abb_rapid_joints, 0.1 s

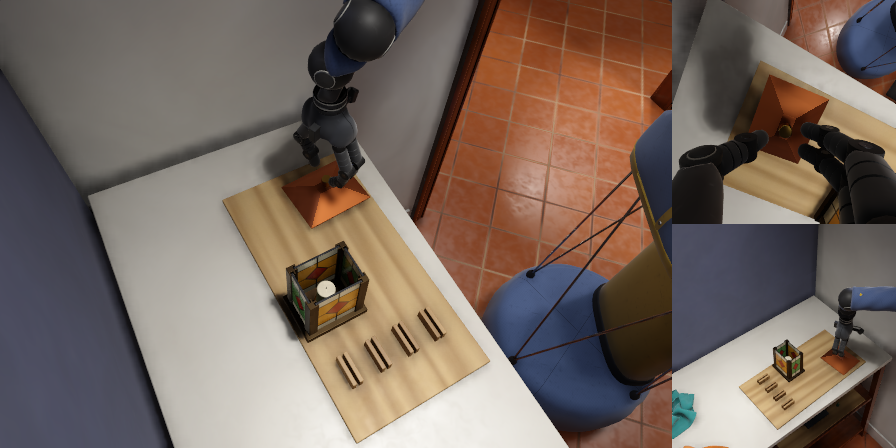R joints 120 13 -128 88 -61 30 19, 847 -31 107, -1 0 -100, -81 59 1, 40, tips 0 -32 177, 15 31 178, -15 30 178. Torso joints 598. Base. Camera 849 629 960, -3 -52 -85, -100 -4 5
MoveAbsJ [119.9,13.0,-127.6,88.4,-60.6,29.9,19.5], vmax, fine, tool0;
g_MoveTo 39.7;
Set_thumb [0.0,-31.8,176.5];
Set_index [15.2,30.8,178.2];
Set_middle [-15.2,30.0,178.0];
Set_torso [598.4];
Set_base [0.0,0.0,0.0];

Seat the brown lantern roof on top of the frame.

MoveAbsJ [119.7,13.0,-127.6,88.5,-60.4,29.6,19.6], vmax, fine, tool0;
g_MoveTo 40.1;
Set_thumb [0.0,-31.9,176.5];
Set_index [15.2,30.9,178.2];
Set_middle [-15.2,30.2,178.7];
